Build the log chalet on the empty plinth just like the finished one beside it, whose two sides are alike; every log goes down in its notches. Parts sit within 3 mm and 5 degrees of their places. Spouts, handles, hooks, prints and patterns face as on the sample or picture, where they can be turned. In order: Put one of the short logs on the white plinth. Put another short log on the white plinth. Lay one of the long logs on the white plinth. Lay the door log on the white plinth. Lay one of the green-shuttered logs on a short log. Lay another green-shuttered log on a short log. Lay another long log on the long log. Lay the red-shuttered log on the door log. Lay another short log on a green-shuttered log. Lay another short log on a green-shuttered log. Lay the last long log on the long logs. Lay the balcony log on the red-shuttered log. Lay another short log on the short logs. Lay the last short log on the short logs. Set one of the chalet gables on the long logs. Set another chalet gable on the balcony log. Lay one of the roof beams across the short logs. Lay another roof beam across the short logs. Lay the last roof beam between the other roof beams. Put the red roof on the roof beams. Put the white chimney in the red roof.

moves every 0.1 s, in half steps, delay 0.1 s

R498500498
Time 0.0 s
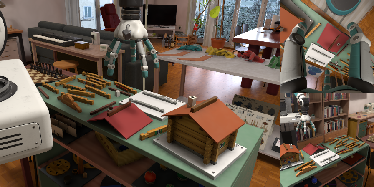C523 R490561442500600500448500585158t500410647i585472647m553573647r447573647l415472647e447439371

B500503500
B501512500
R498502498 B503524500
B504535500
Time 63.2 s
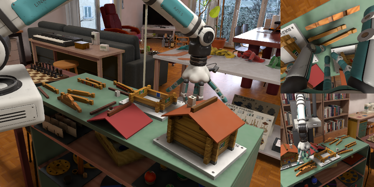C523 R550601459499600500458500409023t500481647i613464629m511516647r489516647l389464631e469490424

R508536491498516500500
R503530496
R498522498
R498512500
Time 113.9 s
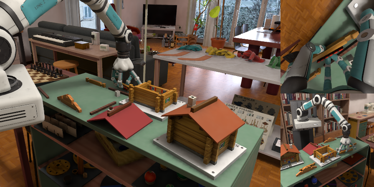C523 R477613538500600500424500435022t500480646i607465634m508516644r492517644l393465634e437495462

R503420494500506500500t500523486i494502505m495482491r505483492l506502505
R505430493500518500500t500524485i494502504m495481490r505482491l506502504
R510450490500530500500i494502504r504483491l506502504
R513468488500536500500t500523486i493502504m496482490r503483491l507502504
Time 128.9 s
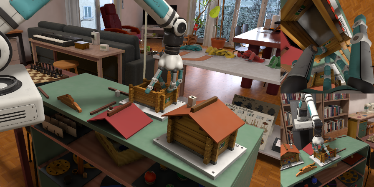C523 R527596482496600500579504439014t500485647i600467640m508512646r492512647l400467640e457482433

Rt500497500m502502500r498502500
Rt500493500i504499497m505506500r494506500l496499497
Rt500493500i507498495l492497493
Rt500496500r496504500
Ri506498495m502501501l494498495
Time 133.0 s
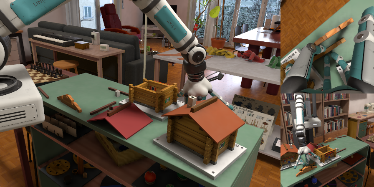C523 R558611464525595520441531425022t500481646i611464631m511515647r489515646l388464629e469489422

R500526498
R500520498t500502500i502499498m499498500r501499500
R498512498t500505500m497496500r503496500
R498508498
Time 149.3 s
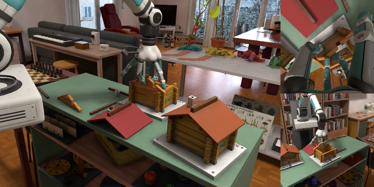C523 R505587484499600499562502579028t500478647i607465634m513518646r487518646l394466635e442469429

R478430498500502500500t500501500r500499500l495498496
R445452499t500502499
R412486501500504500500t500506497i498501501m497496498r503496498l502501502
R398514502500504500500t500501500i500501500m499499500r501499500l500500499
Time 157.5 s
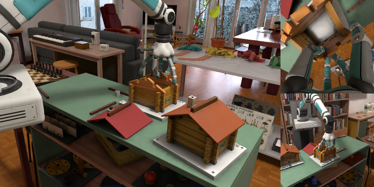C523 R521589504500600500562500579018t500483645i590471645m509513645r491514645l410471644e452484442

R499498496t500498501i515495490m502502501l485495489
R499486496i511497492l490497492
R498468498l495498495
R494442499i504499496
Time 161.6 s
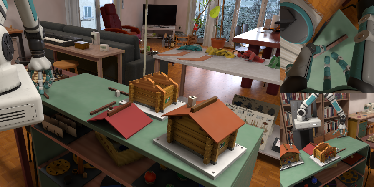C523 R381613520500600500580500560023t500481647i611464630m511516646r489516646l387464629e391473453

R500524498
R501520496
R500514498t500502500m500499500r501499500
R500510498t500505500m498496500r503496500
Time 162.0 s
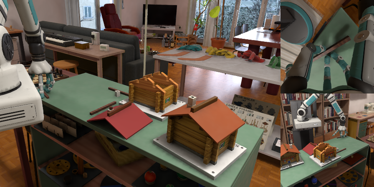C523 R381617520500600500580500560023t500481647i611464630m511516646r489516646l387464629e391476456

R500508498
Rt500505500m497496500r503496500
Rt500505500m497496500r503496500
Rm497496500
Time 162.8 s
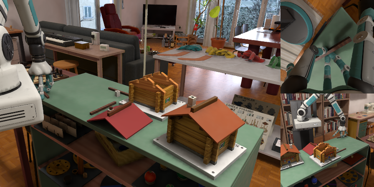C523 R381617520500600500580500560008t500488645i608465634m507510645r494510645l392465633e391476456

R526458491500502500500t500518488i494502505m492487491r507486491l506502505
R554452484500506500500t500521487i494502504m490485490r508484490l506502505
R579460481500512500500i494502504l506502504
R594470478500520500500m491486490l506502504
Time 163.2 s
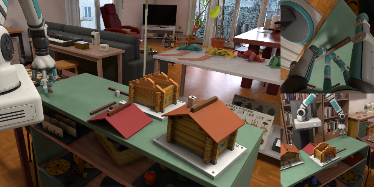C523 R389608518500600500582500558007t500488646i601467639m506510645r494510645l397467638e394471451

R601474475500524500500t500519487i495502503m492486490r507485490l507502504
R601474475500528500500t500518488i494502503m493487491r507486491l507502504
R601476475498528500500t500517489m494488492r506487491l506502504
R601476475498528498500t500516490i495501502r505487492l505502503
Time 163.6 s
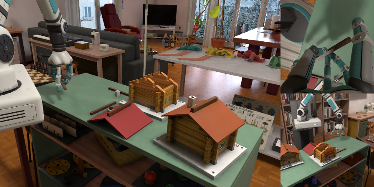C523 R413602512499600500592501539007t500488646i594470643m506510646r494510646l406469643e406465443

R600476477500528498500t500515490i495501502m495488493l504501502
R600474477500528498500m495489493r504488493l501500500
R601474475500530500500m496489493l501500500
R601474475500530500500l502500500
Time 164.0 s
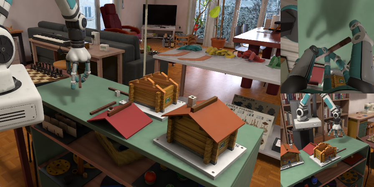C523 R433597507499600500598500521008t500488646i590471645m506510646r494510646l409470644e412463439

R599476475500528498500
R599476475500528498500
R599476475498528500500
R600474477498528500500
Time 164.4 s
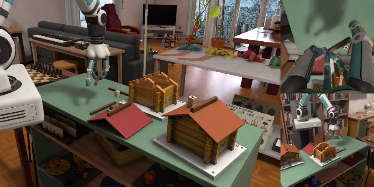C523 R455591502499600501600501499008t500488646i589471645m507510645r494509646l411471645e420462434

R601476475500528498500t500517489m496488493r504487492
R599476475500528498500
R599476475500528500500
R599474475500528500500
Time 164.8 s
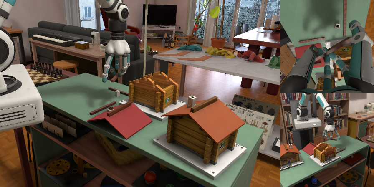C523 R477585497499600501598501478007t500488646i589471645m507509645r494509645l411471645e427463431

R601474475500530498500
R601476475498530498500
R599476475498528500500
R599478475500528500500
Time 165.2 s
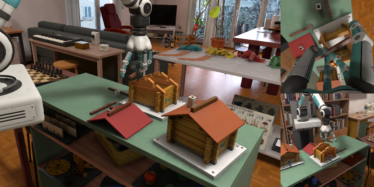C523 R499580492499600500590501457007t500488646i589471645m507509645r494509645l411471645e436466430

R594486476500526498500
R584498478500522498500
R558516483500516498500m497488494r503487493
R535530489500510498500
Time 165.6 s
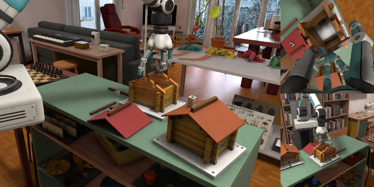C523 R518578487499600500581501441007t500488646i589471645m507509645r494509645l411471645e445471430

R515530495
R507522497
R500512498
hold
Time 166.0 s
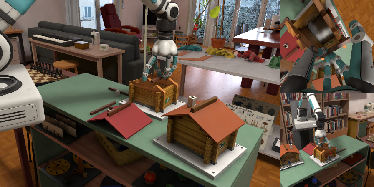C523 R522583486500600500579500439008t500488646i589471645m507509646r494509646l411471645e449475431

hold
Rt500516490m498488494r502487493
hold
R500504498
R500506498502500500500
R500508498
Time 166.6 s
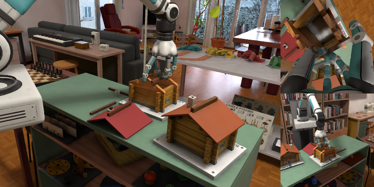C523 R522584487500600501579500439008t500488646i589471645m507509646r493509646l411471645e450475431

R501508496
R498508498
hold
R496504499
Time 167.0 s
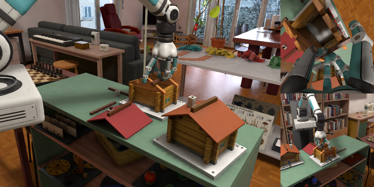C523 R522585487500600501579501439008t500488646i589471645m507509646r493509646l411471645e450475432

R496504497m499488494r501487494
R498506498
R498506498
R498508498
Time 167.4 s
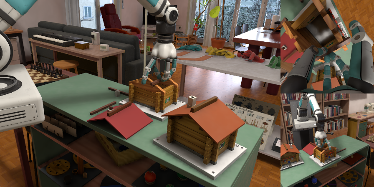C523 R521586487500600501579501439008t500488646i589471645m507509646r493509646l411471645e450476432

R501510496
R501512496m500488494r500487494
R501512496t500512493m498492496r502492496
R501510496t500504498m500497499r500497499
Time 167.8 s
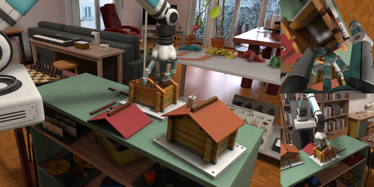C523 R521588487500600501579501439008t500488646i589471645m507509646r493509646l411471645e451476432

R501508496t500499500m500501500r500501500
Rm501501500
R498504498r499501500
Rt500500499m501501500
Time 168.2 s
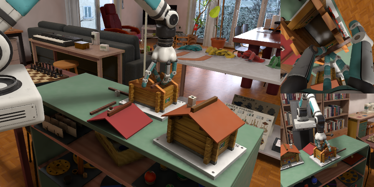C523 R522589487500600501579501439011t500485647i589471645m508511646r493510646l411471645e451477433

Rt500498500i502500499m502502500r497503500l498500499
Rt500493500i509497495m505506500r495506500l491497496
Rt500493500i513496493m504506500r495506500l484495491
Rt500496500i517495490l487496492
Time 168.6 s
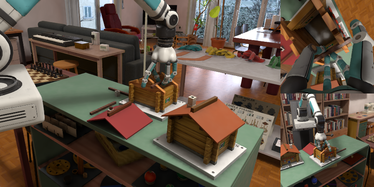C523 R522590487500600501579501439020t500481647i593470643m511514646r490514646l406469643e451477433

Ri514495490m501502501l487496491
R498498498i510497492l490497492
R498484498l492498494
R496466497t500502500i505498495m499499500r501499500l496499496
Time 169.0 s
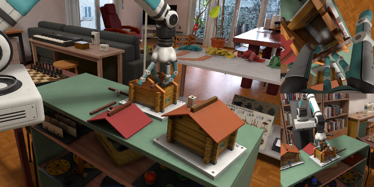C523 R521588487500600501579501439027t500479647i608465634m512517647r487517646l390464632e451476432

R487442495t500503499m499498499l497499497
R469430492t500506497i503499497m497496497r503496498l499500499
R437448490t500501500i504499496m500499500r500501500l497499497
R407482488t500498501m500500501r500500501l496499496
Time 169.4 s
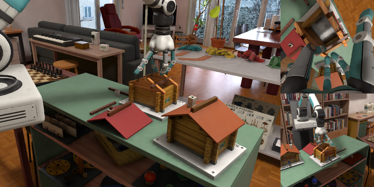C523 R517576486500600501579501439020t500483645i608465633m511515645r489515646l390464632e446471429

R394510489i504499496l496499496
R392526487
R394532487l497499497
R394532487498500502500
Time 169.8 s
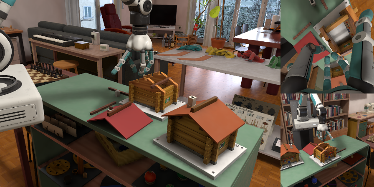C523 R494579484500600501579501439024t500480647i608465633m512516647r488516647l389464631e433462425

R392532487
R394534487
R405548487
R417566488
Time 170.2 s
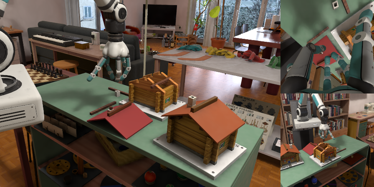C523 R471586482500600500579500439024t500480647i608465634m511515647r488516647l389464631e424458422

R442582493
R468588496
R488578498
R496558497
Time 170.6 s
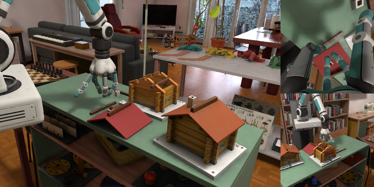C523 R460604481500600500579500439024t500480647i608465634m511515647r488516647l389464631e424461429

R501538496
R501526496
R500514498500500498500
hold
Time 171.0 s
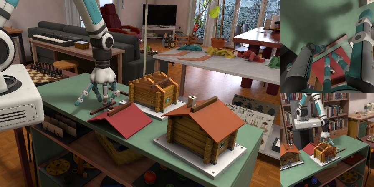C523 R460612482500600500579500439024t500480647i608465634m511515647r488516647l389464631e429465435

R498500498
hold
hold
R498508498
R498516498
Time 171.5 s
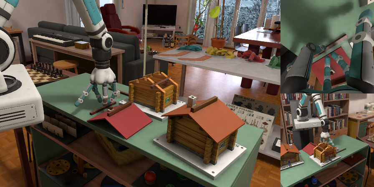C523 R460612481500600500579500439024t500480647i608465634m511515647r488516647l389464631e429465435

R500522498
R500524498
R498520498
R498514498t500502500i505498495m498498500r501498500l498499498
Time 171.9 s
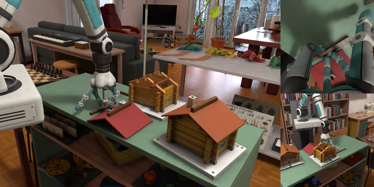C523 R460617482500600500579500439024t500480647i608465634m511515647r488516647l389464631e430468438

R501510496t500505500m497496500r503495500
R501506496t500505500m497495500
R498504498t500505500i504499496m497495500r504495500
Rt500504500m498498500
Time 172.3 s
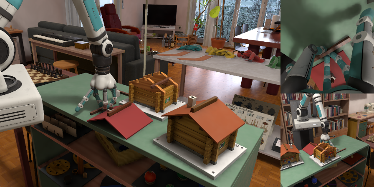C523 R460618481500600500579500439013t500485647i609464632m509511647r491512647l387463629e431468439

Rt500510495i502499498m494493495r506493495l501500501
Rt500517489i499500501m491487490r509488490l504501504
R500502498i496501503m491487490r508488490l508502507
R501488496t500514491i494502504m493489492r506489493
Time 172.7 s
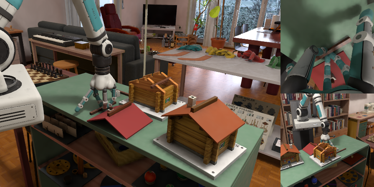C523 R460618482500600500579500439008t500488646i608465634m506510646r494510646l389464631e431468439

R499470496t500515490i494502505m493488492r506489493l507502506
R498448498t500516489i494502504m492487491r507488492l506502505
R502428498i494502504
R514416503i497501502r507487491
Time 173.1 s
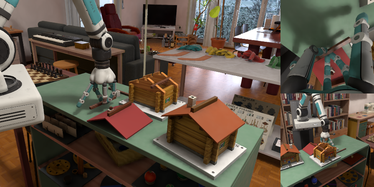C523 R460609482500600500579500439008t500488646i601467639m506510646r494510645l397466638e428465435

R529414510t500517489m492486491l502501501
R551424520
R570440528t500518488m492485490r508486491
R581456534
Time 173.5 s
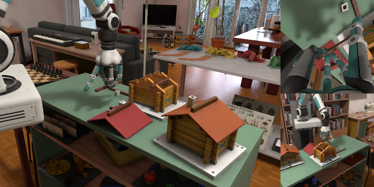C523 R468592485500600500579500439007t500488645i596468642m506510646r494510645l404469642e424459426

R587468535r507486491
R589472536502502500500m493485490
R587472535
R581476532t500517489m493486490
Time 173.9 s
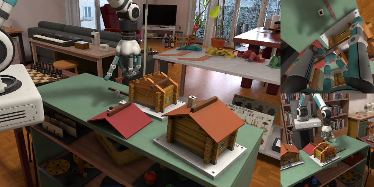C523 R490583494499600501579501438007t500488645i597468642m506509646r494509646l405469643e433465431

R572484526500500500500
R557494521
R542504516m494486491r506487491
R523512509
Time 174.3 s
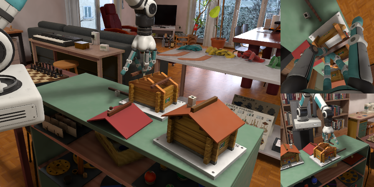C523 R503581499499600500579501438007t500488645i597468642m506509646r494509646l405469643e441471435

R510514502
R504508499
hold
hold
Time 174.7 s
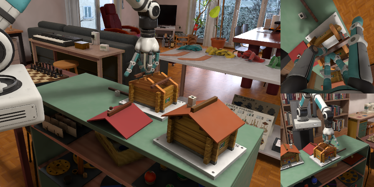C523 R505583500499600500579501438007t500488646i597468642m506509646r494509645l405469643e442472436

hold
R498504498
R500508498500502500500r505487492
R500510498
R498508498
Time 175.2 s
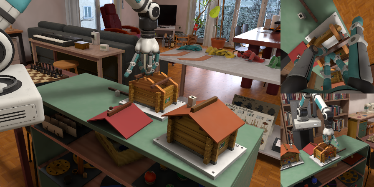C523 R505585500499600500578501438007t500488646i597468642m506509646r494509645l405469643e443473437

R498506498
R501504496
R503504496m495485491r504486492
R501504496
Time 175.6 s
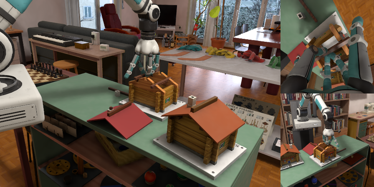C523 R505586500499600500578501438007t500488646i597468642m506509646r494509645l405469643e443473437

R501506496
R501506496
R501508496
R498510498
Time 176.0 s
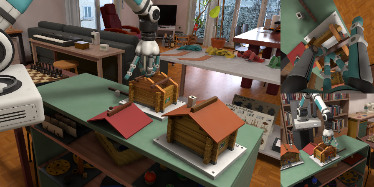C523 R505587500499600500578501438007t500488646i597468642m507509646r494509645l405469643e443474437

R498512498
R498512498t500513491i502500499m496489493r503490494l496499497
R499510496t500505497i501500500m499496498r501496498l499500499
R499506496t500499500m500501500r500501500l499500500
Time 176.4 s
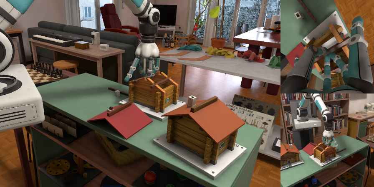C523 R505589500499600500578501438008t500487646i597468642m507509645r494509645l406469644e444474438

hold
Rm501501500r499501500
R500504498t500500499i499500501
Rt500497500i502499499m502503500r498503500l496499498
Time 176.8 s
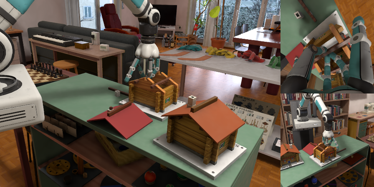C523 R505589500499600500578501438011t500485646i597468642m508511646r493511646l405469643e444475438

Rt500493500i507498495m505506500r495506500l492497495
Rt500492500i511497492m505507500r495507500l488496491
Rt500496501i508498494m503504501r496504501l492497494
Ri505498496l493498495
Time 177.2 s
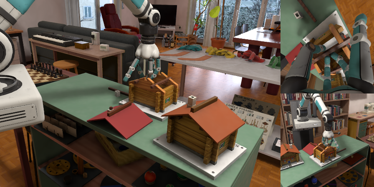C523 R505590500499600500578501438025t500478646i603467638m512516646r489516646l397466637e444475438

R498496498i504498497l494498494
R498484498t500501500i504498496
R496470499500496500500t500502500i506498494m499499500r501499500l494498494
R487466506502486500500t500503499m498498499r502498499l495498495
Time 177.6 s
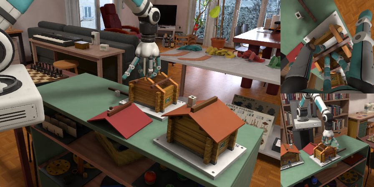C523 R505587500499600500578501438026t500479647i607465634m512517647r487517647l393465634e444474437

R477468516502476500500t500507497i503499497m496495498r503496498l497499497
R471480523500468502500t500501500i507498494m500499500r501500500l493498494
R471490525500464502500t500499501m501501501
R471498523502462502500
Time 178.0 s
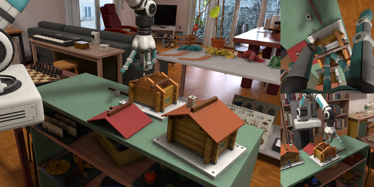C523 R499581505498600501591502457020t500482646i610464631m511514646r489515646l390464632e440472438

R469500520502462502500i503499497l497499497
R469502520500462502500
R469504524500462500500
R469506524502464500500
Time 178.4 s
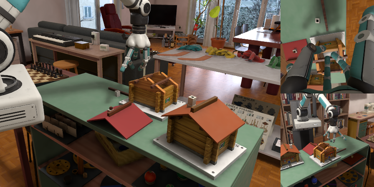C523 R493581511497600500599503485023t500481647i612464630m512516647r489516646l388464630e438472440

R469504522502464502500
R471504521500462502500
R471504523500462502500
R471504525502462502500
